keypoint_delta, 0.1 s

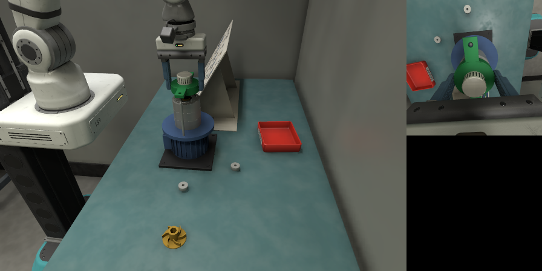R -55 274 622, 0 100 0, -99 0 14, 73. Base. Camera 491, -2 57 82, 100 3 0

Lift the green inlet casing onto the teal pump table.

R506466482489500496510500504 B500500500
